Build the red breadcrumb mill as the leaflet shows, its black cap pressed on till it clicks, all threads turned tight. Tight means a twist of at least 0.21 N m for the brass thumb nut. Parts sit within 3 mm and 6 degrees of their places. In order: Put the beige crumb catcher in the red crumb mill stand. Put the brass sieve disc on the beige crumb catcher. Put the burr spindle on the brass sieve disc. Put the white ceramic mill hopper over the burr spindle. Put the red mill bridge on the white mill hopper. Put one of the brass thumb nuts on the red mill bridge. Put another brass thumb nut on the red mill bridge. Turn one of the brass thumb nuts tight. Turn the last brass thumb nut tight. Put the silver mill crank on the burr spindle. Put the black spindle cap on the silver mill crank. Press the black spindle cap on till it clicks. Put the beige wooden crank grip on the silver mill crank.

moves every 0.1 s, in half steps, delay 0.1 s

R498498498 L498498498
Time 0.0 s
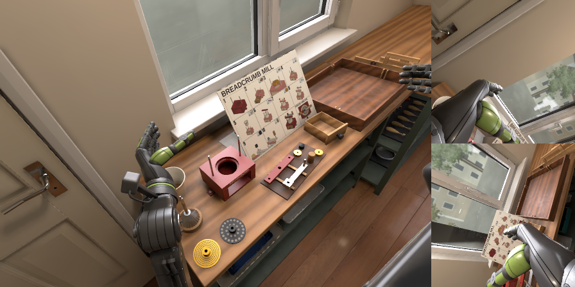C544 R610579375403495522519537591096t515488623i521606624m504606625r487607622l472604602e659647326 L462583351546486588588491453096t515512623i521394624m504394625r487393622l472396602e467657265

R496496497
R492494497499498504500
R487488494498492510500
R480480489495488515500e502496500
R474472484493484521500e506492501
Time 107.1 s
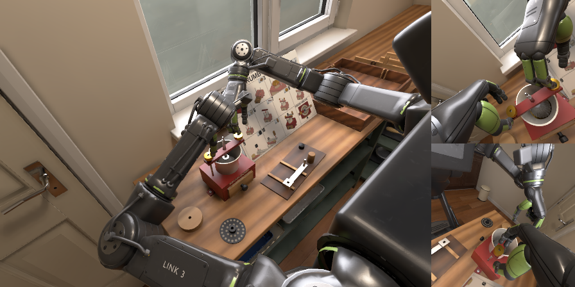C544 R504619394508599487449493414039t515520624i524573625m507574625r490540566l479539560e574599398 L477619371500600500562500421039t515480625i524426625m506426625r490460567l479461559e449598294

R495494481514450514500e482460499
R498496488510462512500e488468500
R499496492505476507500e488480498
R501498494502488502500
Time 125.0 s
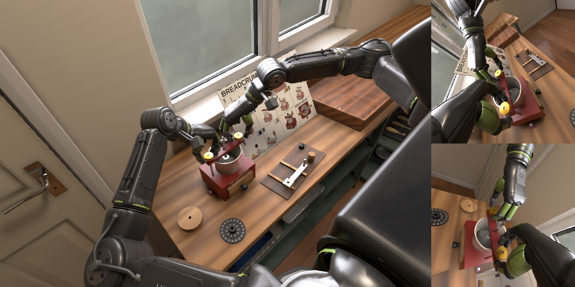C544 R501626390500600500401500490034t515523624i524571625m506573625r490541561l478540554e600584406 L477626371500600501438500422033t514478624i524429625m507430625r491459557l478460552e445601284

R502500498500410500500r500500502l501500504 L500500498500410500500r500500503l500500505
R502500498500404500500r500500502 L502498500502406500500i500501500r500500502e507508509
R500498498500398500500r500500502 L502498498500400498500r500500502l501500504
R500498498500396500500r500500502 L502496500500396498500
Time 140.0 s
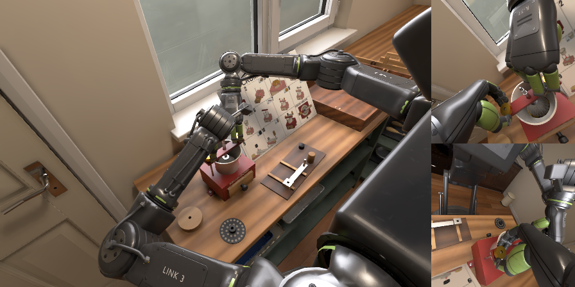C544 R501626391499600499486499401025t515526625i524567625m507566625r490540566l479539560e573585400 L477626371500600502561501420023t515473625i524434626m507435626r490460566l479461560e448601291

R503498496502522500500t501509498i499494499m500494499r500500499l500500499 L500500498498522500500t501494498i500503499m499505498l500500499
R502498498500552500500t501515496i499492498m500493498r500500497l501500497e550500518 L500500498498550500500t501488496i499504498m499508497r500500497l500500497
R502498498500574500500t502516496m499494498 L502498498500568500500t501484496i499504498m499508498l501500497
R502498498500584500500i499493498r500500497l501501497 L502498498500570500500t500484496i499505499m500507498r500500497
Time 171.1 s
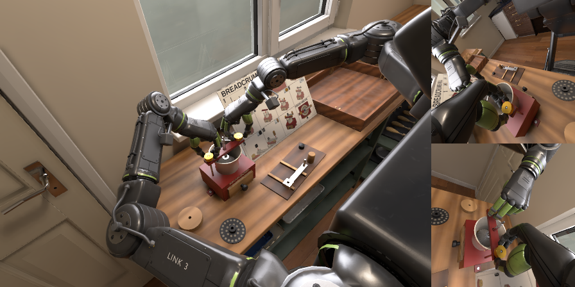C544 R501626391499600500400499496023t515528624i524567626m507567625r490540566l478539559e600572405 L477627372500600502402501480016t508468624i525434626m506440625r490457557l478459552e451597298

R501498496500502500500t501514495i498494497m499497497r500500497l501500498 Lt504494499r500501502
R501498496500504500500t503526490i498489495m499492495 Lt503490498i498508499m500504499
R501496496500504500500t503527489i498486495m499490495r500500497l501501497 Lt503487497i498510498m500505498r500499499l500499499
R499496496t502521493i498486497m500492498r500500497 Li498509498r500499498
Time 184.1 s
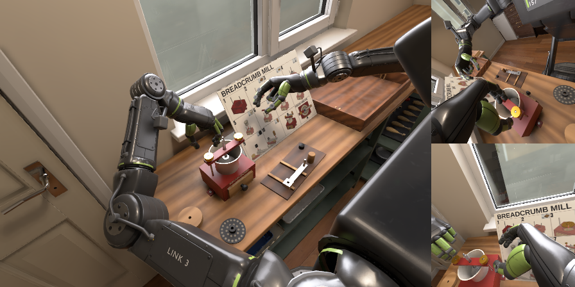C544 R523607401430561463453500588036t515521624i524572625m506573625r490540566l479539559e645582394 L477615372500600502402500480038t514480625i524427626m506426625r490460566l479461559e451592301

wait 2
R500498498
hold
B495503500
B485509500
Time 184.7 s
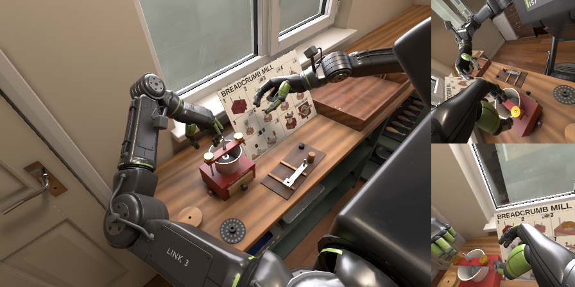C544 R523607401430561463453500588036t515521624i524572625m506573625r490540566l479539559e645583394 L477615372500600502402500480038t514480625i524427626m506426625r490460566l479461559e451592301

B472516500
B462522500
B454527500
B449530500
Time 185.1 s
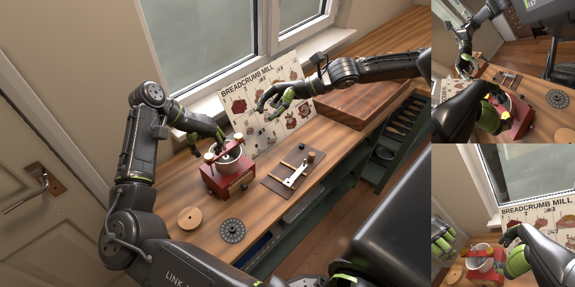C544 R525608390430561463453500588036t515521624i524572625m506573625r490540566l479539559e647582382 L479615361500600501402500481038t514480625i524427626m506426625r490460566l479461559e453592288

B449530500
B452528500
B458524500
B467519500
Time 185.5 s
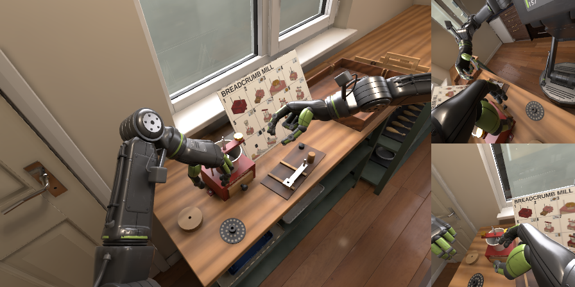C544 R528607363430561463453500588036t515521624i524572625m506573625r490540566l479539559e650583356 L483614334500600502402500480038t514480625i524427626m506426625r490460566l479461559e457592263

B477513500
B490506500
hold
hold
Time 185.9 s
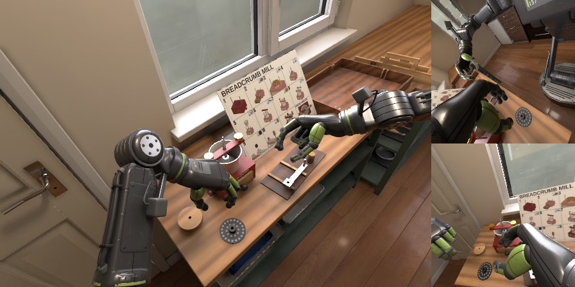C544 R530607350430561463453500588036t515521624i524572625m506573625r490540566l479539559e652583344 L485614321500600502402500481038t514480625i524427626m506426625r490460566l479461559e459592251

hold
hold
hold
hold
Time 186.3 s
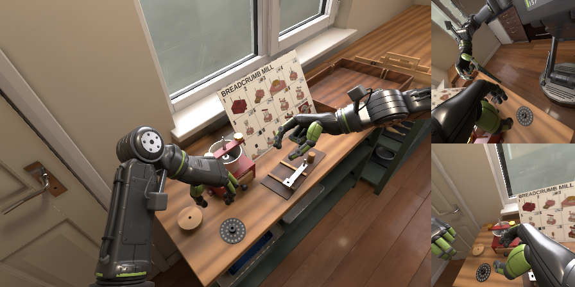C544 R530608353430561463453500588036t515521624i524572625m506573625r490540566l479539559e652583345 L484615324500600501402500481038t514480625i524427626m506426625r490460566l479461559e458592252

hold
hold
hold
R502510502505498493500
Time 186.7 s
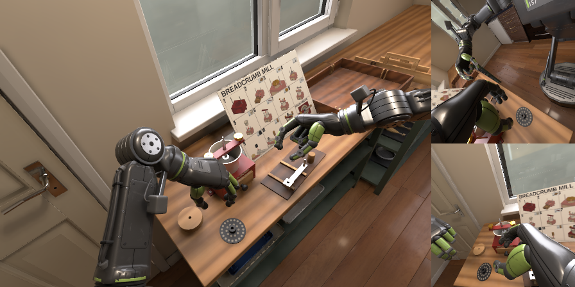C544 R530607352430561463453500588036t515521624i524572625m506573625r490540566l479539559e652583345 L484615323500600502402500480038t514480625i524427626m506426625r490460566l479461559e459592251

R505524505513494484500
R506542511518490475500
R507558519526486466500
R508570524529484458500
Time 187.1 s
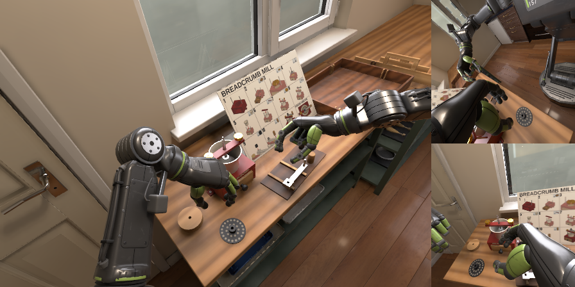C544 R531613354439571466450498586036t515521624i524572625m506573625r490540566l479539559e650582346 L485615323500600502402500481038t514480625i524427626m506426625r490460566l479461559e458592251

R510574524531486456500
R511574522531486456500
R511572520531484458500e450498520
R509570520529484460500
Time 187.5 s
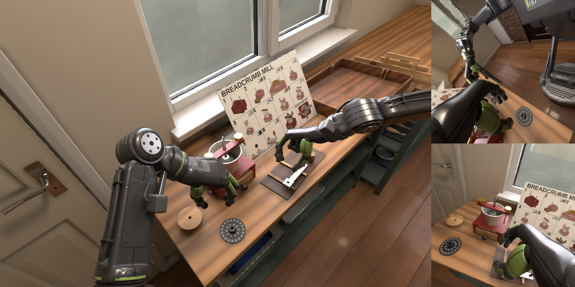C544 R535631360469593479439498580036t515521624i524572625m506573625r490540566l479539559e641583350 L484615323500600502402500481038t514480625i524427626m506426625r490460566l479461559e458592251

R507564519528486462500
R506550513521490471500
R503530507515494482500
R502514502508498491500
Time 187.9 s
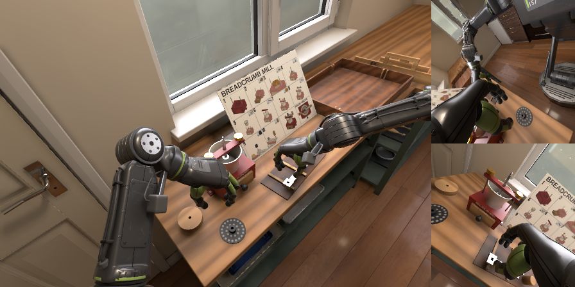C544 R537645365497600496431501573036t515521624i524572625m506573625r490540566l479539559e632584353 L484615323500600502402500480038t514480625i524427626m506426625r490460566l479461559e458592251

hold
hold
hold
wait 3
R499496496
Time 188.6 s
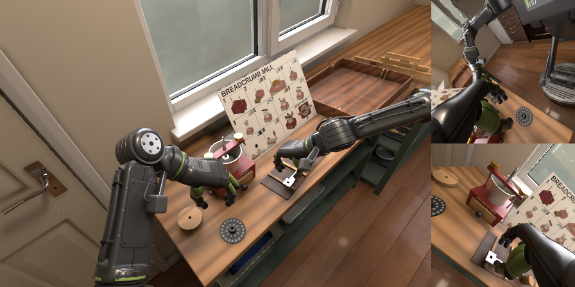C544 R538648366501600499431501572036t515521624i524572625m506573625r490540566l479539559e630584354 L484615323500600502402500480038t514480625i524427626m506426625r490460566l479461559e458592251

hold
hold
hold
R500506498
R502518498502500500500
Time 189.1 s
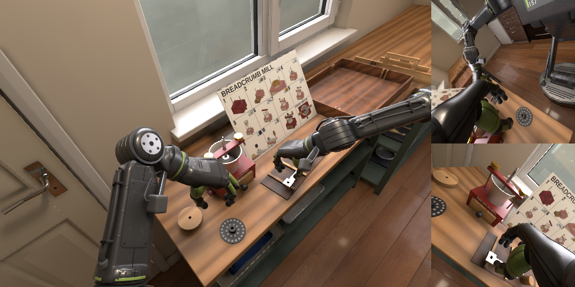C544 R537647366500600499431501572036t515521624i524572625m506573625r490540566l479539559e630584354 L484615323500600502402500480038t514480625i524427626m506426625r490460566l479461559e458592251

R505532497
R503540496502500500500
R502542498
R502540498502500500500t500505500i500494500m500494500
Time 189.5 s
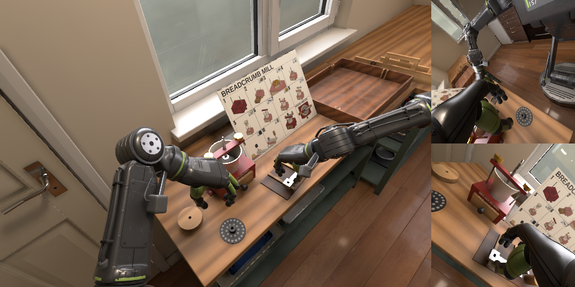C544 R538654366500600500431501572036t515521624i524572625m506573625r490540566l479539559e630587354 L484615323500600502402500481038t514480625i524427626m506426625r490460566l479461559e458592251

R503530496t500511500i500488500m500488500e492510501
R503520496t500511500
Rt500505499i499498499m500498499r500500499
Rt501514496i499496498m500496497r500500497l500500498
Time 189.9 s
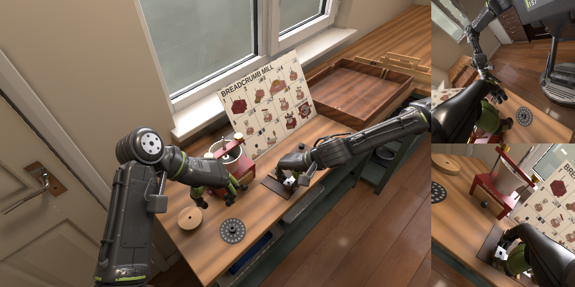C544 R538661366500600500431500572022t515527625i524564626m506564626r490540566l479539559e629590354 L484615323500600502402500480038t514480625i524427626m506426625r490460566l479461559e458592251

Rt503524491i498491496m499492495
R500500498i498489497m499490496r500500497l501500497
Rt502523492i498487496m499488496r500500497
Rr500500497l501501498
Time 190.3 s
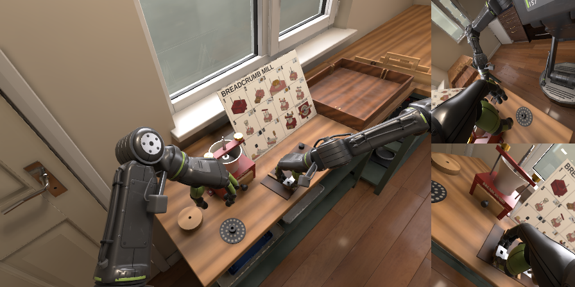C544 R538662366500600500431500572021t515530624i523565625m506565624r490540563l479539557e629590354 L484615323500600502402500480038t514480625i524427626m506426625r490460566l479461559e458592251

Rr500500497l500500498
Rr500500497l500500498
hold
Rr500501498l500501498
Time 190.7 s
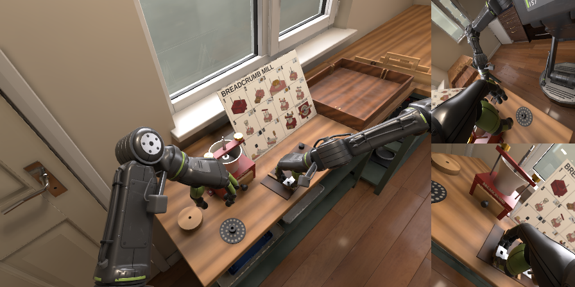C544 R538662366500600500431500572020t515529624i523565625m506565625r490540559l479540554e629590354 L484615323500600502402500480038t514480625i524427626m506426625r490460566l479461559e458592251

R500496498
R500484498
R498466498r499501499l500501499
R488442500502502500500
R474426500
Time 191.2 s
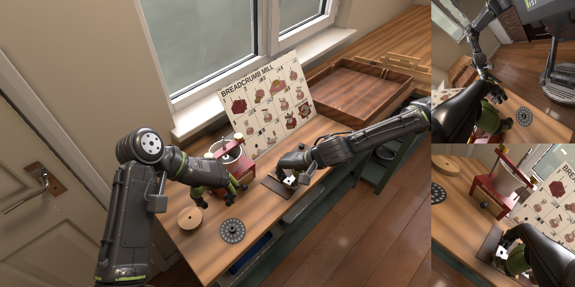C544 R538658366500600500431500572020t515529624i523565625m506565625r490541558l479541552e629589354 L484615323500600502402500481038t514480625i524427626m506426625r490460566l479461559e458592251

R453418501500502500500r500501499l500501499
R439418502500504500500e441464513
R433420503502504498500e432460509 Le502500502
R431418503502504498500r500501499e432460505
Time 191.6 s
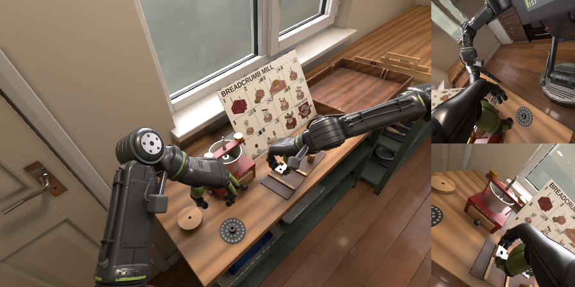C544 R529642367500600501433500574020t515529624i523565625m506565625r490542556l478542551e622583355 L484615323500600502402500481038t514480625i524427626m506426625r490460566l479461559e458592251

R433420503502504500500e429464501
R432420505502504500500
R431424513502504500500
R427430523
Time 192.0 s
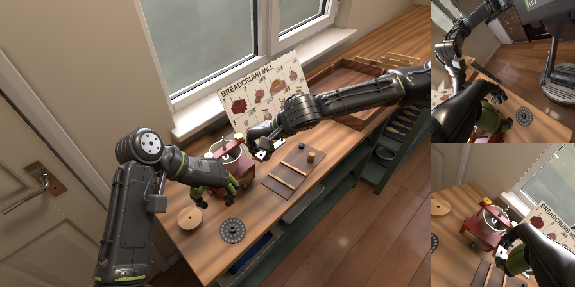C544 R514625368501600502435499576020t515529624i523565625m506565625r490543556l478542551e607574356 L484615323500600502402500481038t514480625i524427626m506426625r490460566l479461559e458592251

R426438533502502500500
R425444538502504500500
R431458539e421484475
R441472537504502503500e433488475
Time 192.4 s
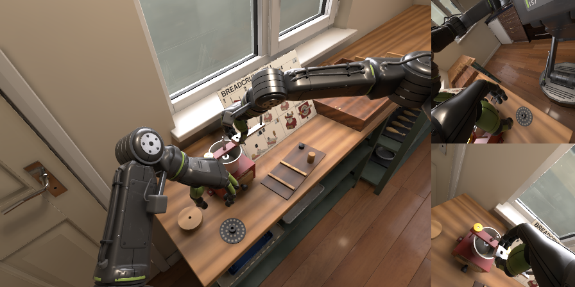C544 R498612375501600502436499577020t515529624i523565625m506565625r490543556l478542551e590569353 L484615323500600502402500480038t514480625i524427626m506426625r490460566l479461559e458592251

R466496523
R489516508
R502516500
Rt501523492
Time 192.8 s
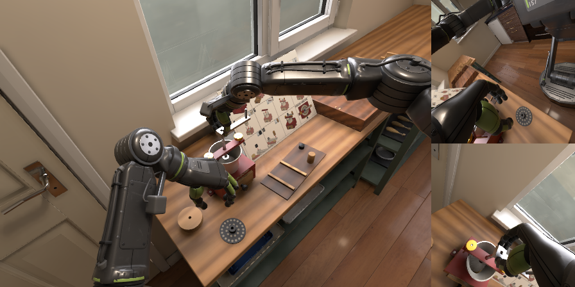C544 R489610381501600503437498578020t515529624i523565625m506565625r490543556l478542551e581569349 L484615323500600502402501480038t514480625i524427626m506426625r490460566l479461559e458592251

hold
hold
hold
hold
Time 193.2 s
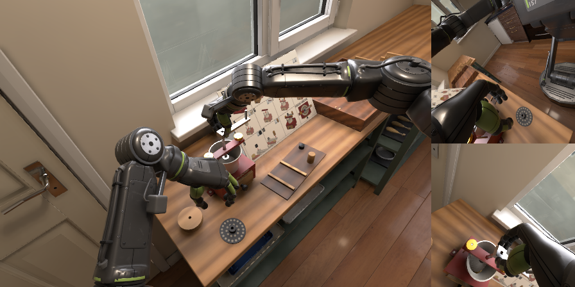C544 R489611381500600503437498578020t514529624i523564625m506565625r490543556l478542551e581569349 L484615323500600502402500480038t514480625i524427626m506426625r490460566l479461559e458592251

R502498498
R504498499
hold
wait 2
R500498498500502498500
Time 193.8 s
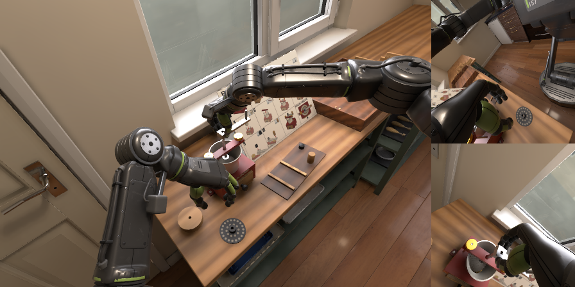C544 R490611381500600503437498578020t514529624i523564625m506565625r490543556l478542551e581569350 L484615323500600502402500480038t514480625i524427626m506426625r490460566l479461559e458592251

R501500496505504497500
R499500496507504497500
R501504496505502497500
R502506498
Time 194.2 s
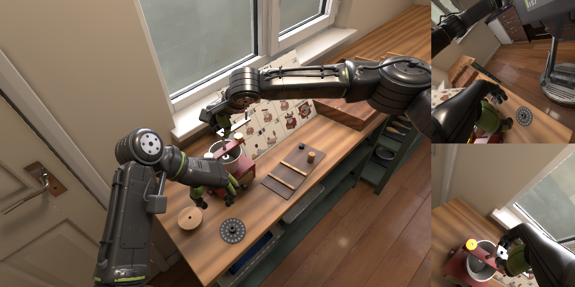C544 R489612381502600506439497579020t514529624i523564625m506565625r490543556l478542551e580569349 L484615323500600502402500480038t514480625i524427626m506426625r490460566l479461559e458592251

R502508498
R502508498
R503508496
R502508498
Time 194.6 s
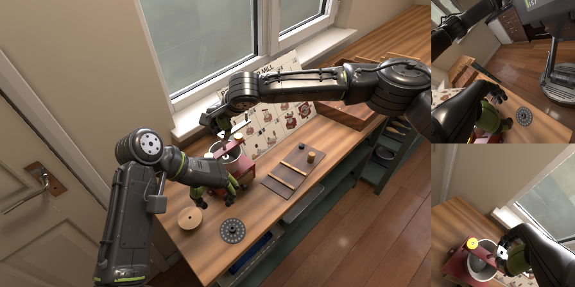C544 R489614381503600506439497579020t514529624i523564625m506565625r490543556l478542551e580570349 L484615323500600502402500481038t514480625i524427626m506426625r490460566l479461559e458592251

R502508498
R502508498
R502510498
R502510500
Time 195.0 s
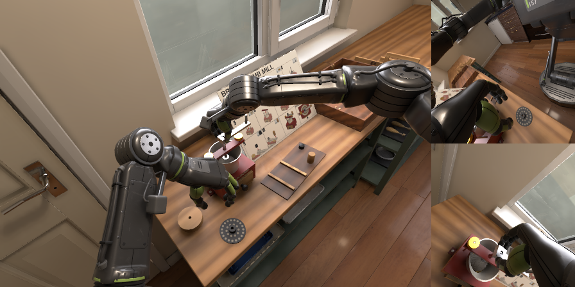C544 R489616380503600506439497579020t514529624i523564625m506565625r490543556l478542551e580571349 L484615323500600502402501480038t514480625i524427626m506426625r490460566l479461559e458592251

R502508498
R502508498
R502508498
R502504498
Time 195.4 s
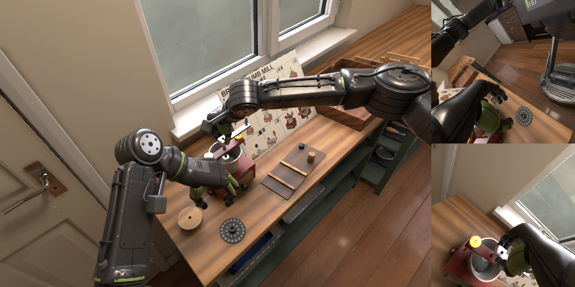C544 R489619381503600506439497579020t514529624i523564625m506565625r490543556l478542551e580572349 L484615323500600502402501480038t514480625i524427626m506426625r490460566l479461559e458592251

hold
Rm500488494
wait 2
Rt501512497i500494499m500494498
Rt500501500i500500501m500500501
R502498498t500498500i500502500m500502500
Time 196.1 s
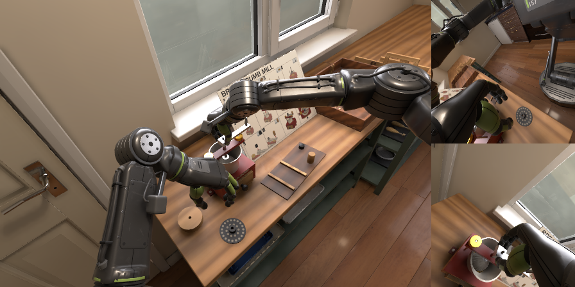C544 R489619381503600506439497579021t514529624i523565625m506565625r490543556l478542551e580572349 L484615323500600502402501480038t514480625i524427626m506426625r490460566l479461559e458592251

R502498498t500496500i499504500m499504500
R502490498t500493500i500507499m500506499r500499502l500499501
R502480498t501494500r500498506l501498505
R501466496i501503500r500499505l500499503
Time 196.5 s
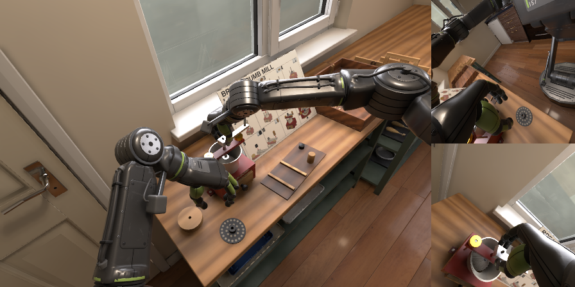C544 R489619381503600506439497579030t514525624i523569625m506570625r490542556l478542551e580572349 L484615323500600502402501480038t514480625i524427626m506426625r490460566l479461559e458592251

R499458494t501499500r500499503l501498505
R499462494r500500502l500499504
R501474496r500500502
R502486498r500500502l500500502
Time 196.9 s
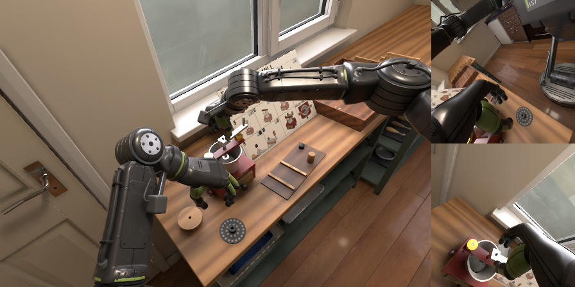C544 R489611380503600506439497579036t515521624i524572625m506572625r490540562l479539557e579569349 L484615323500600502402500481038t514480625i524427626m506426625r490460566l479461559e458592251

Rr500500502
Rr500500502l501500501
Rr500500502
hold
Rt500497501i499505501m500496498
Rt500487502i497516502m499484488
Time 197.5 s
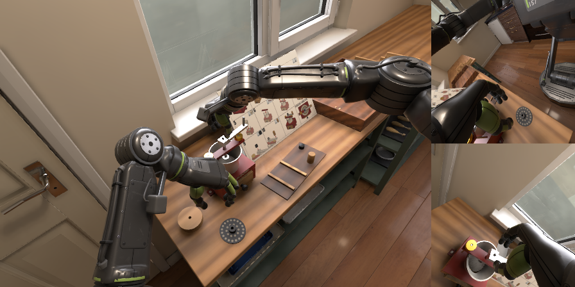C544 R489610380503600506439497579036t515521624i524572625m506572625r490541565l479539559e579568349 L484615323500600502402501480038t514480625i524427626m506426625r490460566l479461559e458592251

Rt500476501i494525500m499472468
Rt500473498i493523498m500477459r500500501
Rt500479497i494517496m501489465
Rm501498485
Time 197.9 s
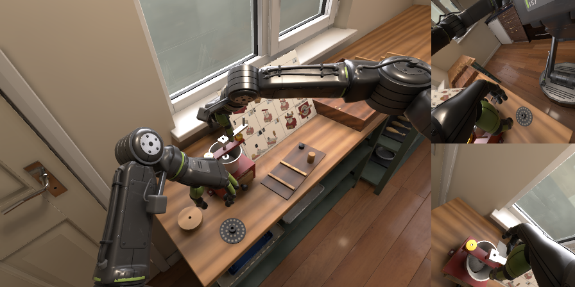C544 R489610380503600506439497579057t515499625i518597626m505545593r490540566l479539559e579568349 L484615323500600502402500480038t514480625i524427626m506426625r490460566l479461559e458592251

Rm501499494
Rm500500497
Ri500501500
hold
